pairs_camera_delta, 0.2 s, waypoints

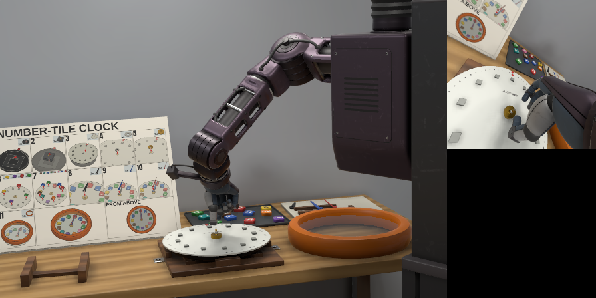R -13 158 1582, 5 98 17, 21 -17 96, 18, tips 14 18 91, 14 61 92, 5 36 62, -8 34 55, -17 33 50. Base. Camera 1276, -4 -98 -17

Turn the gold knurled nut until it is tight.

position x=-1 y=+6 z=+2 rotation rx=-0.6 ry=-17.2 rz=-2.2 grip=+1 thumb thumb_x=-1 thumb_y=+0 thumb_z=-1 index index_x=+0 index_y=+0 index_z=+0 middle middle_x=+0 middle_y=+0 middle_z=+0 ring ring_x=+0 ring_y=+0 ring_z=-1 little little_x=+0 little_y=+0 little_z=+0
